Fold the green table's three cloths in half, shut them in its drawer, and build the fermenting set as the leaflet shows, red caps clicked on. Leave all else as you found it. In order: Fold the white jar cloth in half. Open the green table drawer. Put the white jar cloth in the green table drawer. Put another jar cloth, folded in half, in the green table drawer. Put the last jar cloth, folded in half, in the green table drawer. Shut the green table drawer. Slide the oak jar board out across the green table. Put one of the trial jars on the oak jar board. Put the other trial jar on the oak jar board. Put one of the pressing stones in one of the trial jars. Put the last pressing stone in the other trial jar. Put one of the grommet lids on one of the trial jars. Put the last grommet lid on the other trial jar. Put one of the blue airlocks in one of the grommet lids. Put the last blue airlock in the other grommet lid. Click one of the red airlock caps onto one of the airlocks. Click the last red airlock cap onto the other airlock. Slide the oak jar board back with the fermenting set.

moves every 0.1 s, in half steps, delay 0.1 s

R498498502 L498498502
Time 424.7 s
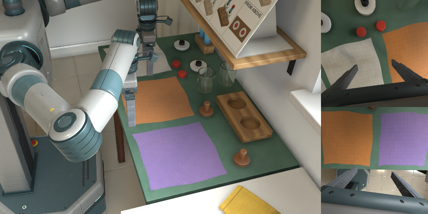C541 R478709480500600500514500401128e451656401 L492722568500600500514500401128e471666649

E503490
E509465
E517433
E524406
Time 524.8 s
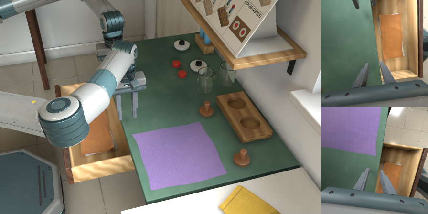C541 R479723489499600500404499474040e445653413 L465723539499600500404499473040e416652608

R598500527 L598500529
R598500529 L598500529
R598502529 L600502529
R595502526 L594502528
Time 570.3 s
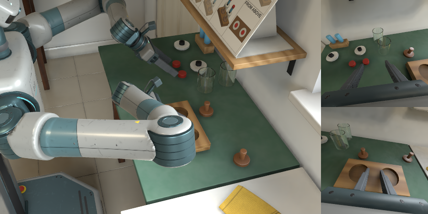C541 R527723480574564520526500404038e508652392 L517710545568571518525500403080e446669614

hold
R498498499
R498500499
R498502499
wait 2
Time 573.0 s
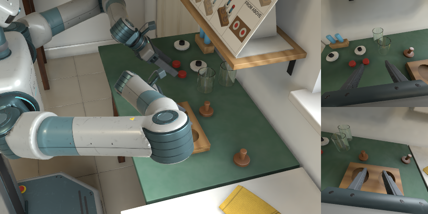C541 R527717480570569519526500404058e506646390 L517710546568571518525500403080e446669614

hold
hold
R514492477497500510497 L508496494501500498500
R531484452495500517494e472482433 L516496488502500494504
R546478434493500525500e460474407 L523496481502500492500
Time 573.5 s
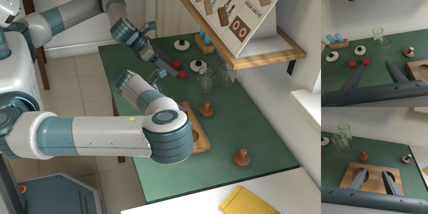C541 R528716478568571518527500404052e504645386 L518710545569571518525500403081e447669613

R550476426495500528500 L526494478503498490500
R551476424494500530500 L526494478503498490500
R550474426492500529495 L528494480503498490504
R551472424492500529500 L527496482503500490500
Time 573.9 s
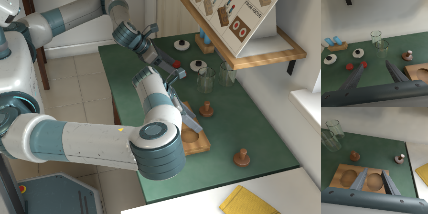C541 R535713468558580516526500404052e499642375 L522709542571567519526500403084e450670611

R548472426492500529500 L527496482503500490500
R549472424492500529500 L527496482502500492500
R550474428492500529496 L528496480502500492500
R554484442492500529500 L531496483502500492500
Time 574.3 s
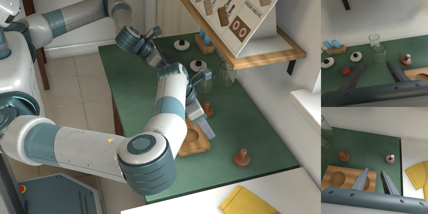C541 R543709456544589512527500404047e494641366 L527709540574564520526500403088e453671607

R558494459492500531500e515496529 L532498488502500492503
R563502473490500530500 L533498492
R563504481489500532500 L535498495502500494500
R562504483489500532500 L535498495e512502487
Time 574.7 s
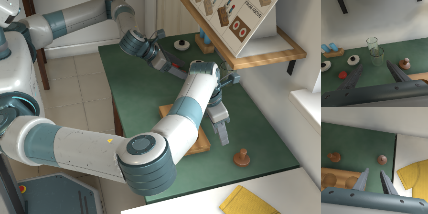C541 R553708448528596508527500404043e495641367 L532709537577561521526500404091e456672604

R562504483491502533497 L535498493502500494500
R563504481492502531500 L535498493
R558504482492500529500 L533498492502500494500
R542502488494500521500 L524498496
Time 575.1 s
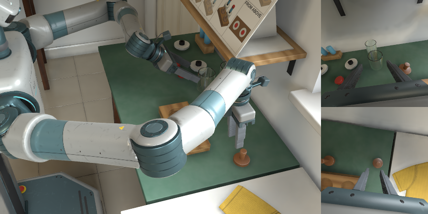C541 R564709445509600503526500404040e501642379 L538709536578559522526500404091e458672602

hold
hold
R500496500498500499500
hold
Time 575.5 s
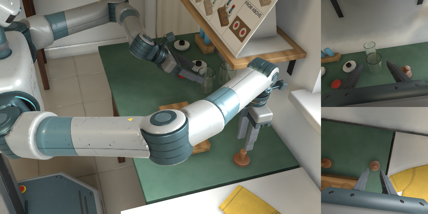C541 R569710444499600501526501404040e504644387 L541709536579557522526500404091e459673600

R498498499
hold
hold
hold
hold
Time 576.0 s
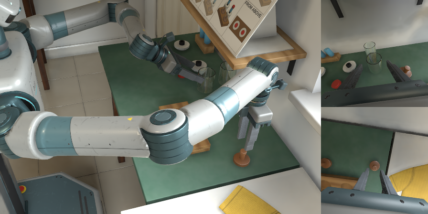C541 R569710444500600500526500404040e504644388 L541709536579557522526500404091e459673600

hold
R498498501 L498498501
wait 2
L511508505
L525518509
L536526512e503512495
R498498501 L543530511
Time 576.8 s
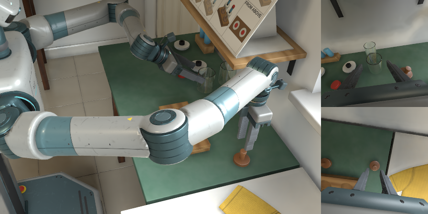C541 R569710444500600500526500404040e504644388 L543710536579557522527500404091e459674600

L542530513
L540530513
L534524511
L529518510
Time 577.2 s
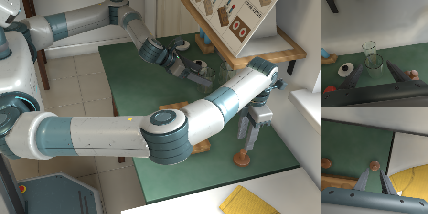C541 R569710444500600500526500404040e504644388 L551716538579557522527500404091e460677599

L523516506
L517514505
L512510503
hold
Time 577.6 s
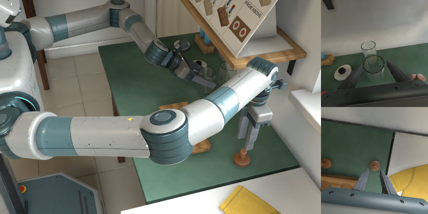C541 R569710444500600500526500404040e504644388 L554718539579557522526500404091e460678599

hold
L499498502500500500483
hold
hold
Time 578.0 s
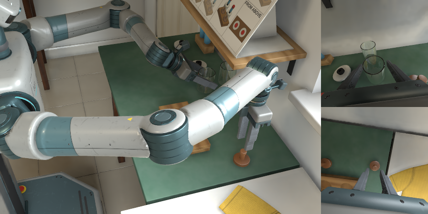C541 R569710444500600500526500404040e504644388 L555719539579557522526500404089e460679599

hold
L498496501500500500460
L498496501500500500460
L498496501500500500490
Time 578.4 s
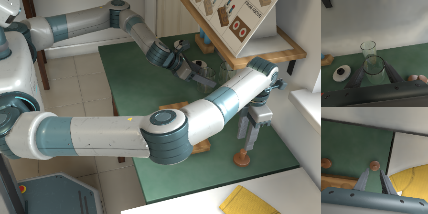C541 R569710444500600500526500404040e504644388 L555719540579558522526500404067e460679599

L498496501500500500490
L498496499500500500490
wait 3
L494490500
L492484500
L490478499
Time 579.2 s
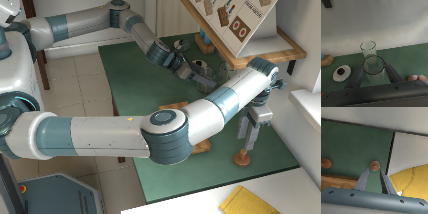C541 R569710444500600500526500404040e504644388 L555719539579558522526500404067e460679599

L486474496
L472470489500502500500e496484507
L455466482500506500500e493478511
L442462477501508498500e490480514
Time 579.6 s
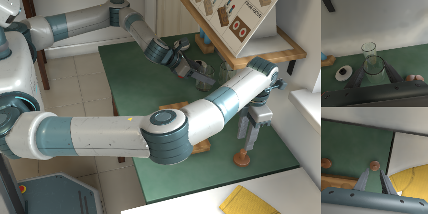C541 R569710444500600500526500404040e504644388 L553715539579558521526500403067e460677599

Re502504507 L435460473501510498500e488480515
L433460472498510499500e490478514
L433464470500510500500
L440472460500512500500
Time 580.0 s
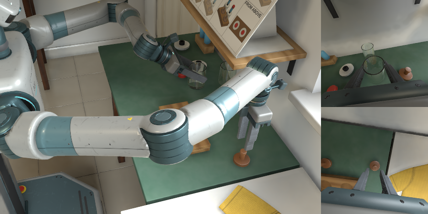C541 R569710444500600500526500404040e504644388 L543709534580557517521500402067e458672602

L446480447500512500500
L453488436500512500500
L454492430500512500500
L456492431500512500500e525496469
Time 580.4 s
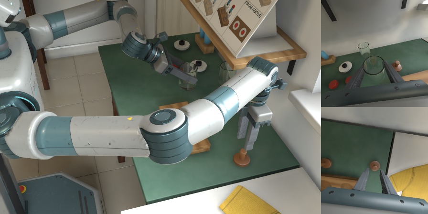C541 R569710444500600500526500404040e504644388 L535706527581557512515500401067e459671601

L454494430500514500500
L456492431500512500500
L459494429500512500500e525492461
L475496423500512500500
